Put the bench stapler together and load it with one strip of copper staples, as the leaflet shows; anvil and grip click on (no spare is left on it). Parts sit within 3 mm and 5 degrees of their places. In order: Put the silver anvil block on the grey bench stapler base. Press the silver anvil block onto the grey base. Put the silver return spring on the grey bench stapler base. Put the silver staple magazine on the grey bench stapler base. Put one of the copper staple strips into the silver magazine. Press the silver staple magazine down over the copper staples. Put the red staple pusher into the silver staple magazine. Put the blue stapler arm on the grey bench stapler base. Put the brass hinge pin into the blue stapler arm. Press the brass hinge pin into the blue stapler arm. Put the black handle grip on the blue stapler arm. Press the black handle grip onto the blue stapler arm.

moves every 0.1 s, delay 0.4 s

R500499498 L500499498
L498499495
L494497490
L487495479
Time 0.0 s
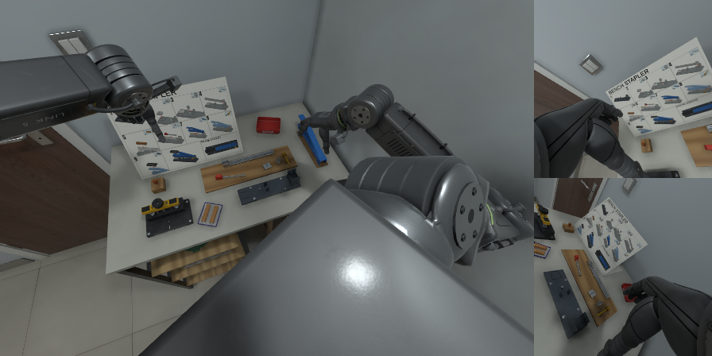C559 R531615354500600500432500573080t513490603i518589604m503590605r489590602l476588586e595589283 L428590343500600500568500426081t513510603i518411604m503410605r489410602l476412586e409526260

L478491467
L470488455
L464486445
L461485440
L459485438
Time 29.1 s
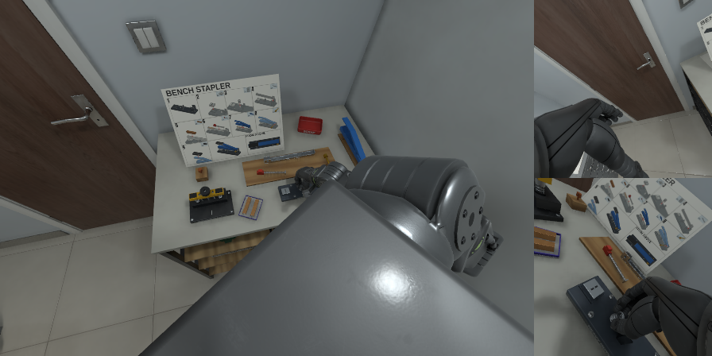C558 R529669347498600495454504589008t513528605i520547605m505550605r491535548l482534544e588600277 L364567252500600500568500426081t513510603i518411604m503410605r489410602l476412586e390538161

Rt500499500i500501500m500501500
Rt500499500i500502500m500502500
Rt500498500i500503500m500503500
Rt500497500i500503500m500503500
Rt500493500i500509500m500507500r500500502l500499502
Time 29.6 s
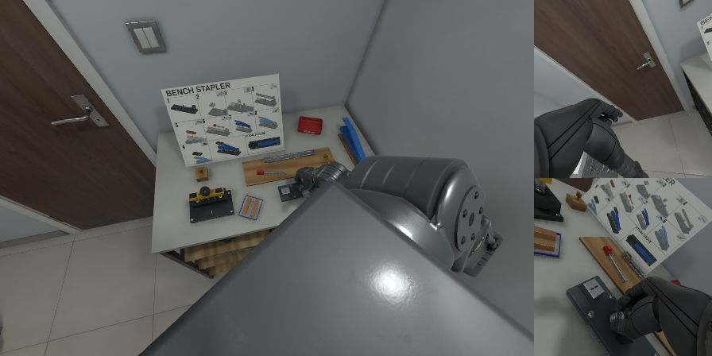C558 R529669347498600495454504589009t513527605i520548606m505551606r491535548l482534544e588600277 L364567252500600500568500426081t513510603i518411604m503410605r489410602l476412586e390538161

Rt500495500m500505500r500500503l500499503
Rr500499503
Rr501498503
R500498500t500498500i500502500m500502500r500499503l500500501
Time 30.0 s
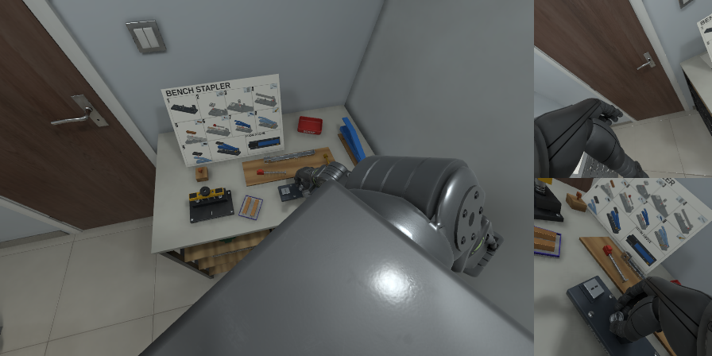C558 R529669347498600495454504589016t513524605i520551606m505554606r491535548l482534544e588600276 L364567252500600500568500426081t513510603i518411604m503410605r489410602l476412586e390538161

R500493500t500493500i500507500m500507500r500499502l500500501
R502485502r500500502l500500501
R508475508500501500500l501500501
R516471519501503499500l501500501
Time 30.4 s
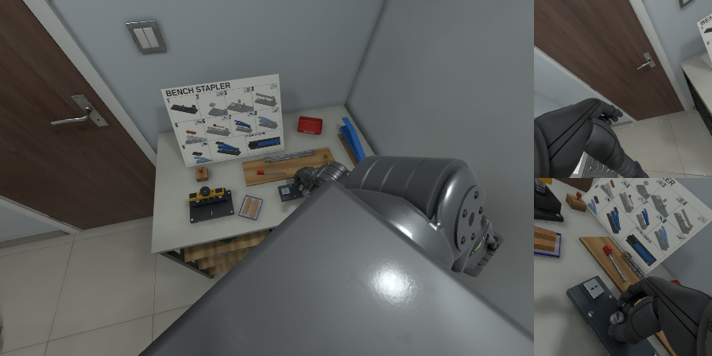C558 R529669347498600495454504589025t513520605i520559606m505558606r492533552l482533547e588600276 L364567252500600500568500426081t513510603i518411604m503410605r489410602l476412586e390538161

R526477537501505499500r500501501l501499502
R530488552501508499500l500500501
R521497565502511500500l500500501
R503501569503513499500l500500501
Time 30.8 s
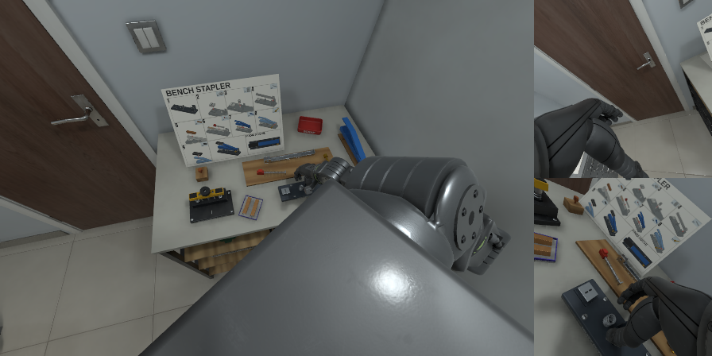C558 R531664349499600495454504589038t512514605i520565606m505565606r492533554l482533548e590598277 L364567252500600500568500426081t513510603i518411604m503410605r489410602l476412586e390538161

R477503563503513499500
R457504551502512499500
R449508537502509499500
R453511525502507499500
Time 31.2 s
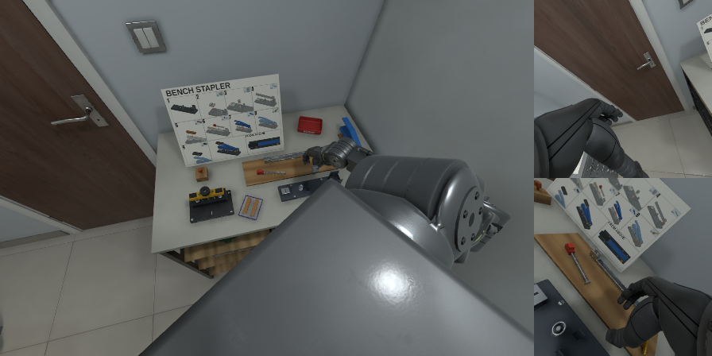C558 R538660363499600496461503592039t513513605i520565606m505565606r492534555l482533549e591594286 L364566252500600500568500426081t513510603i518411604m503410605r489410602l476412586e389538161

R466514514
R480513506
R491509502501501500500
hold
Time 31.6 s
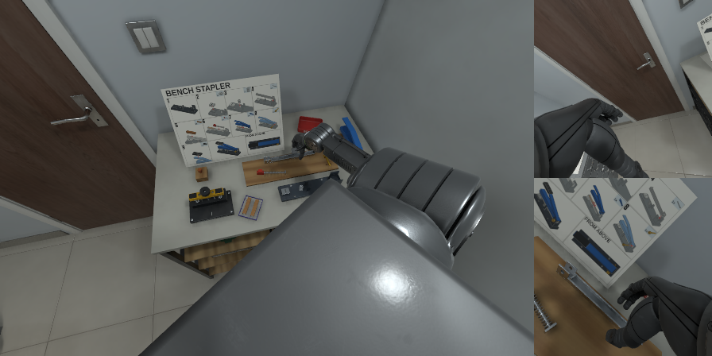C558 R526662383500600498475502597039t513513605i520565606m505565606r492534555l482533550e577604299 L364567252500600500568500426081t513510603i518411604m503410605r489410602l476412586e390538161

hold
hold
hold
Re509490509
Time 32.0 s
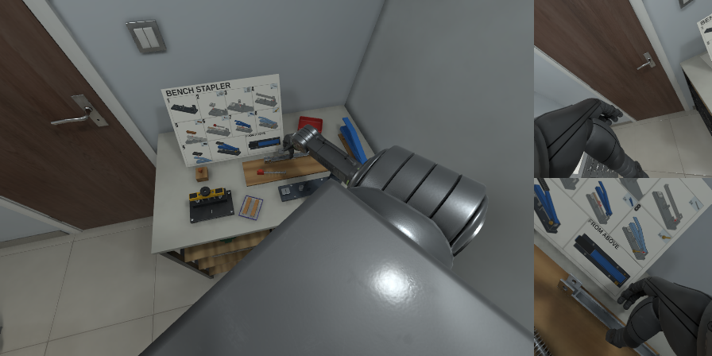C558 R520666385500600499478501598039t513513605i520565606m505565606r492534555l482533550e568609302 L365567251500600500568500426081t513510603i518411604m503410605r489410602l476412586e390538161

Re519476521
Re524464532
Re522458537
Re517456538
Re511457536
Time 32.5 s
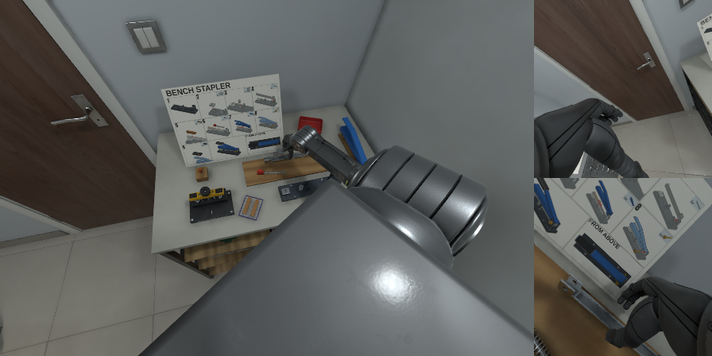C558 R519667386500600500478500598039t513513605i520565606m505565606r492534555l482533550e568608303 L365567252500600500568500426081t513510603i518411604m503410605r489410602l476412586e390538161

Re505459534
R502499499e500463530
Re497466527
Re494470524
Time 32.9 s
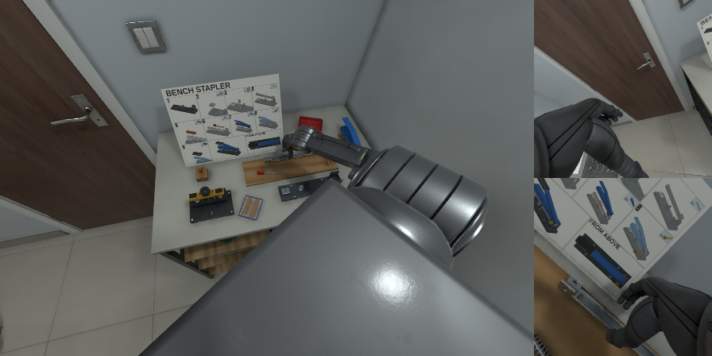C558 R519666386501600500478500598039t513513605i520565606m505565606r492534555l482533550e575596314 L365566252500600500568500426081t513510603i518411604m503410605r489410602l476412586e390538161

Re493474521
Re492477519
Re491479517
Re490481516
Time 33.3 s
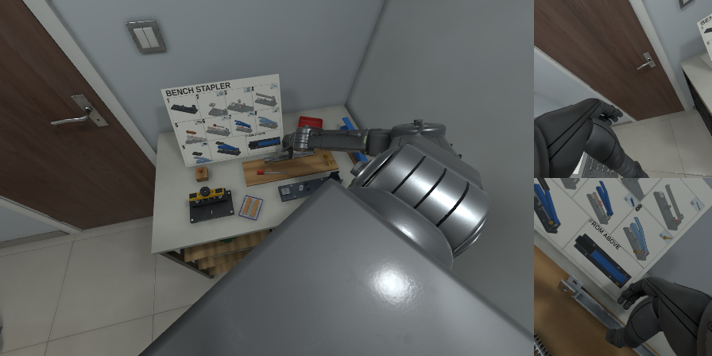C558 R519667386500600500478500598039t513513605i520565606m505565606r492534555l482533550e576583324 L365566251500600500568500426081t513510603i518411604m503410605r489410602l476412586e390538161

Re490482514
Re489484513
Re488484513
Re487484513
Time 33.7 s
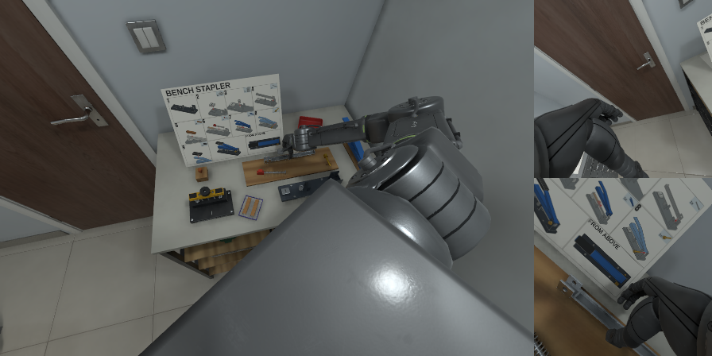C558 R519666386500600500478500598039t513513605i520565606m505565606r492534555l482533550e574575331 L365566251500600500568500426081t513510603i518411604m503410605r489410602l476412586e390538160

Re487485512
hold
hold
R502500499
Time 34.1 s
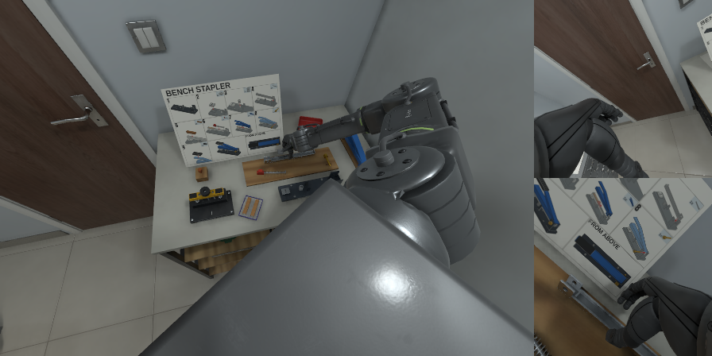C558 R519666386500600500478500598039t513513605i520565606m505565606r492534555l482533550e570569335 L365566251500600500568500426081t513510603i518411604m503410605r489410602l476412586e390538160

hold
hold
hold
R500505499t500503500i500497500m500497500
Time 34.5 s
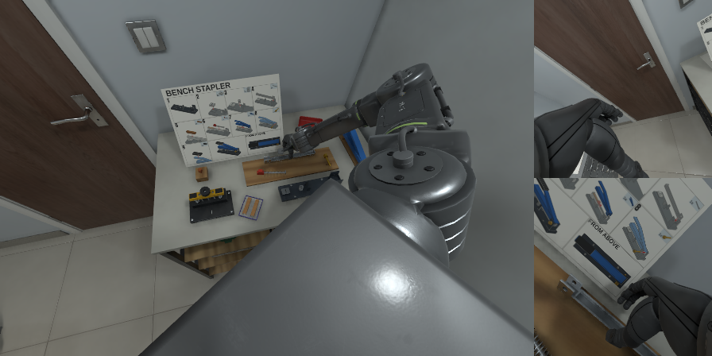C558 R519666385500600500478500598039t513513605i520565606m505565606r492534555l482533550e567565338 L365566251500600500568500426081t513510603i518411604m503410605r489410602l476412586e390538160

R500511498t500506500i500494500m500494500
R500516498
R501517499t500506500i500494500m500494500
R500512499t500505500i500494500m500494500
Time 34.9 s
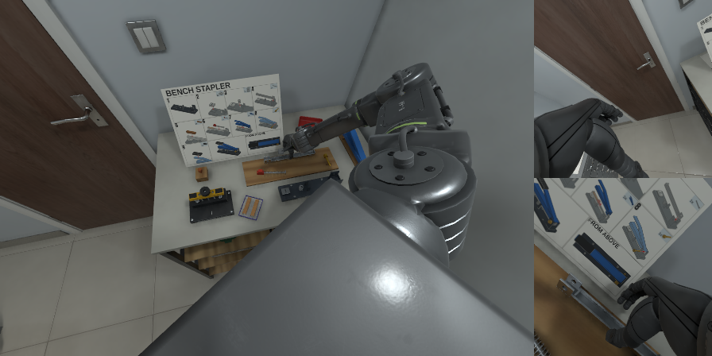C558 R520667386500600500478500598039t513513605i520565606m505565606r492534555l482533550e567565338 L365566251500600500568500426081t513510603i518411604m503410605r489410602l476412586e390538160

Rt500506500i500494500m500494500
R500502499t500506500i500493500m500494500
Rt500506500i500494500m500494500
Rt500506499i499497499m500497499
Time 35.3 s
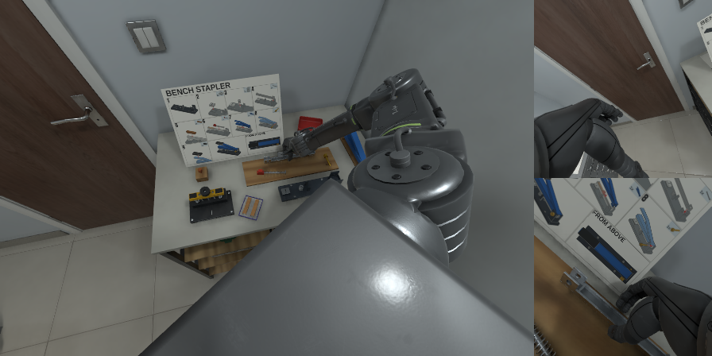C558 R519672385500600500478500598025t513520605i520558606m505558606r492534555l482533550e565568339 L365566251500600500568500426081t513510603i518411604m503410605r489410602l476412586e390538160

Rt501516494i498493497m500494496r500500498l500500498
Rt503525489i498488495m499489494
Rt503527488i498486495m499487494r500500497l501500498
Rt503527489l501501498
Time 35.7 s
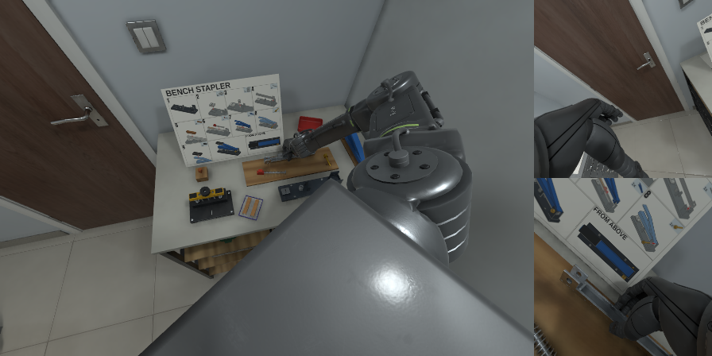C558 R519673385500600500478500598017t513523605i521553606m505553606r492534555l482533550e564570339 L365566251500600500568500426081t513510603i518411604m503410605r489410602l476412586e390538160

Rr500500498
Rr500500498l500500498
Rr500500498l500500498
hold
Rr500500498l500500498
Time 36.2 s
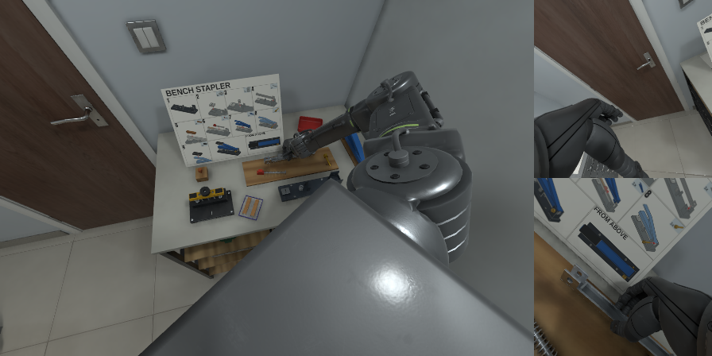C558 R519673385500600500478500598014t512525604i520552605m505552605r492534552l483533547e564570339 L365566251500600500568500426081t513510603i518411604m503410605r489410602l476412586e390538160

R500496499
R500491498500499500500
R498482495498495499500r500501498l500501499
R494473490496489499500
R489469484493482498500e511474501
R485471478490475496500
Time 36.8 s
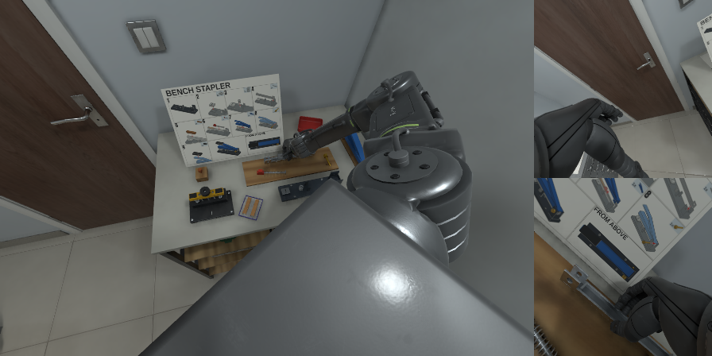C558 R519672385500600500478500598014t512525604i520552605m505552605r492534549l482533544e564570339 L365566251500600500568500426081t513510603i518411604m503410605r489410602l476412586e390538160

R482477474489470495500r499501499l500501499
R481484472489467494500e498484504
R481490472489465493500e495492504
R482493472490465492500e493497504
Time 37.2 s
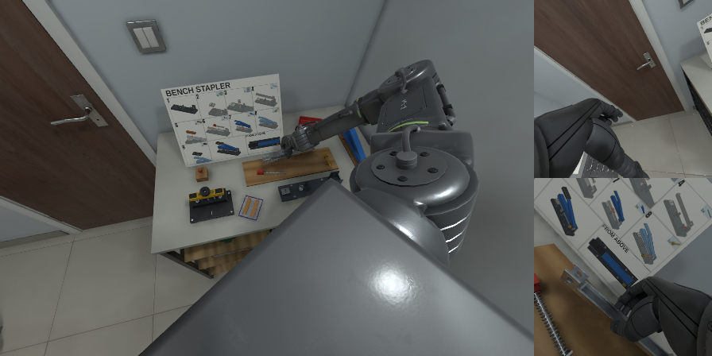C558 R517664382502600495465506594014t512525604i520552605m505552605r492535547l482534543e568564338 L365566251500600500568500426081t513510603i518411604m503410605r489410602l476412586e390538160

R483495472491464492500e490499505
R485495472493464492500
R487495472495464492500
R489495473496464492500
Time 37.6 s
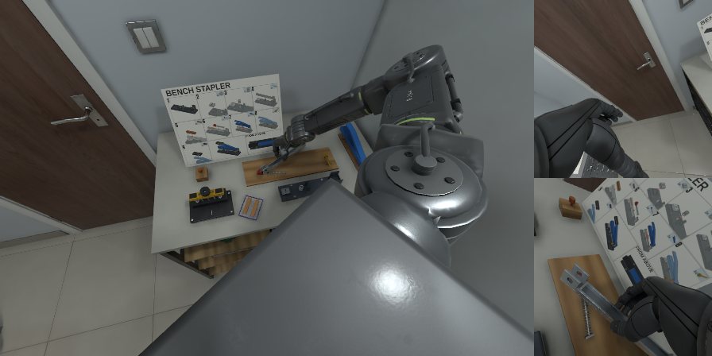C558 R512660374512598486439518577014t512525604i520552605m505553605r491536547l482535542e568558340 L365566251500600500568500426081t513510603i518411604m503410605r489410602l476412586e390538160

R492495474497464493500
R495496475498464494500
R499496477499463495500
R502496479500463497500
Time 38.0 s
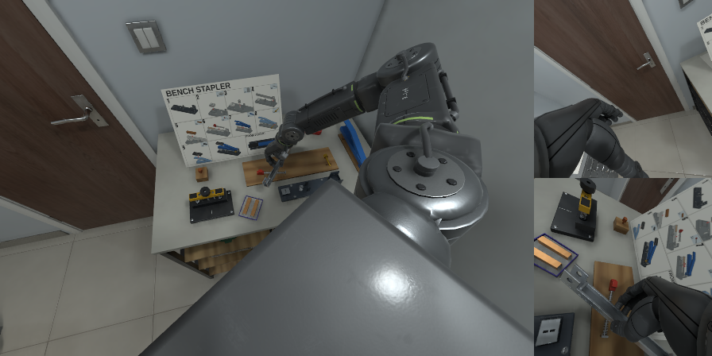C558 R507658364530595487414532540014t512526604i520552605m505553605r491536547l482535542e565558341 L365567251500600500568500426081t513510603i518411604m503410605r489410602l476412586e390538160

R506495481500463498500
R509495482500463499500
R513495484499463501500
R516495486498463502500
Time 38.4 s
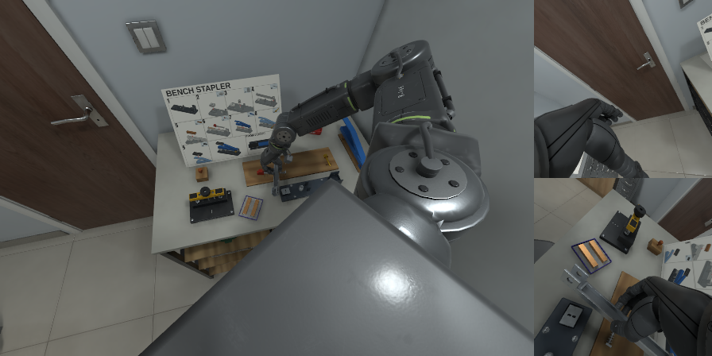C558 R505657357539592500408539501014t512526604i520552605m505553605r491536547l482535542e562558342 L365567251500600500568500426081t513510603i518411604m503410605r489410602l476412586e390538160

R519495489497464504500
R522495491496464505500
R524495493495464506500
R527495494494464506500
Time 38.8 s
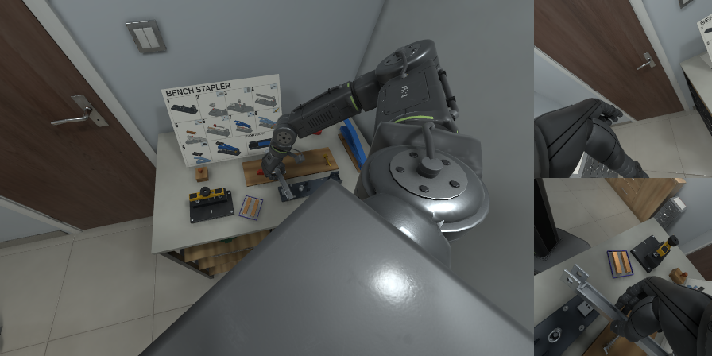C558 R508656351536592516416540462014t512526604i520552606m505553605r491536547l482535542e564557342 L365567251500600500568500426081t513510603i518411604m503410605r489410602l476412586e390538160

R529495496493464506500
R531495498491465505500
R532495500490465505500
R534496501488465504500
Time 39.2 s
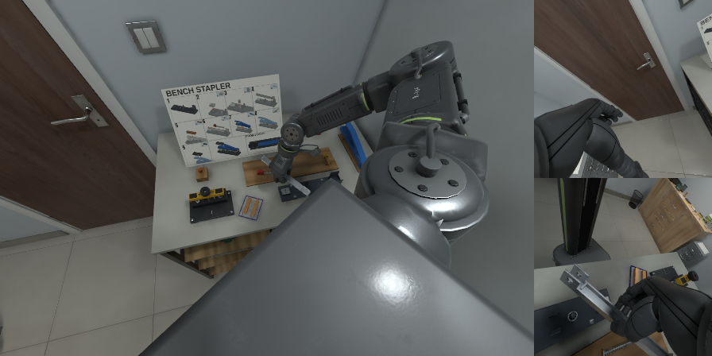C558 R514655349524594524434534433014t512526604i520552605m505553605r491536547l482535542e569556339 L365567251500600500568500426081t513510603i518411604m503410605r489410602l476412586e390538160

R534496502488465503500
R534497503487466501500
R533501503488468500500i497486494r500501500
R529507503489472499500
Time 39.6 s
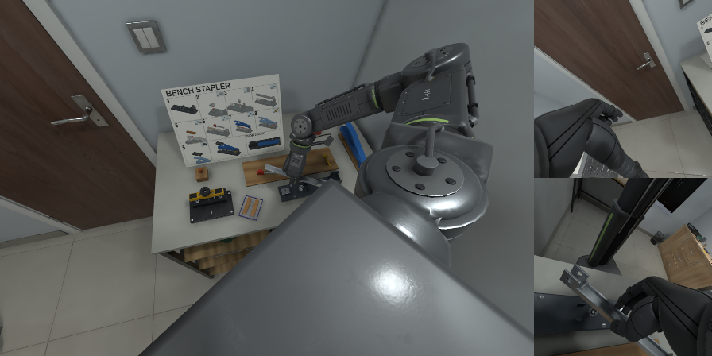C558 R525653348507598521469522407014t512526604i520552605m505553605r491536547l482535542e574556337 L365567251500600500568500426081t513510603i518411604m503410605r489410602l476412586e390538160

R523512502491478499500
R515515501494486499500e483507509
R508513500
R503508500500497499500
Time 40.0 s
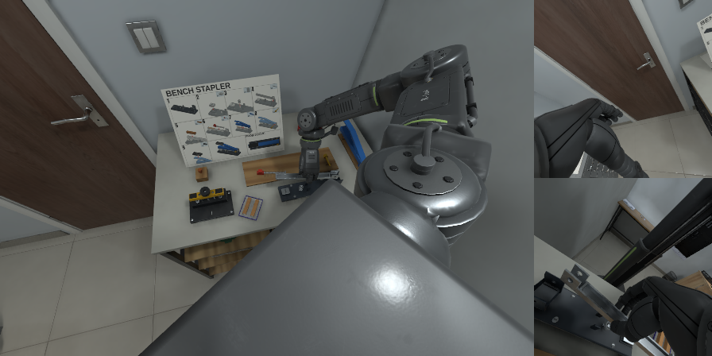C558 R536653349499600507506507400014t512525604i519552605m505552605r491536547l482535542e573556336 L365567251500600500568500426081t513510603i518411604m503410605r489410602l476412586e390538160

hold
hold
hold
hold
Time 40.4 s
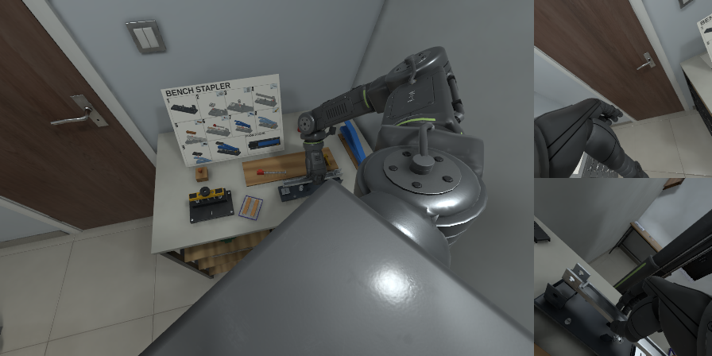C558 R540657349499600500521500402014t512525604i519552605m505552605r491536547l482535542e569559339 L365567251500600500568500426081t513510603i518411604m503410605r489410602l476412586e390538160

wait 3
R500498499
hold
hold
R500499499
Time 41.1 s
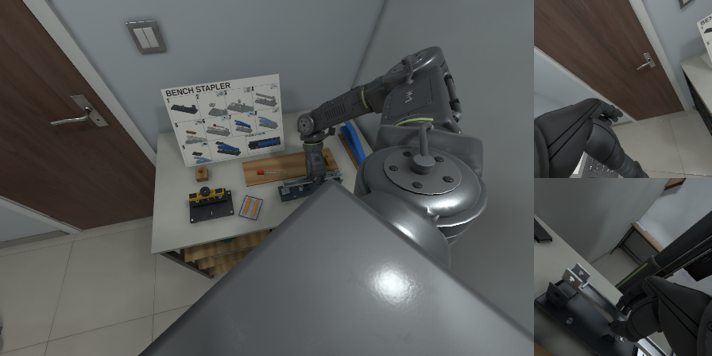C558 R540658349500600500522500403014t512525604i519552605m505552605r491536547l482535542e568559339 L365567251500600500568500426081t513510603i518411604m503410605r489410602l476412586e390538160

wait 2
R500501499501500501500
R501503498502499502500
R501506498504499503500
R502508498507498503500
R501509497510499503500
R501509497511499503500
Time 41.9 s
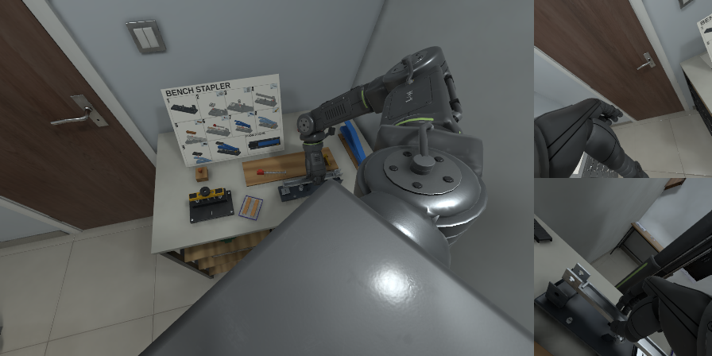C558 R540658349500600501522501403014t512525604i519552605m505552605r491536547l482535542e568559339 L365567251500600500568500426081t513510603i518411604m503410605r489410602l476412586e390538160

R501507497509500503500
R501505498507500502500
R501504499
R501505499
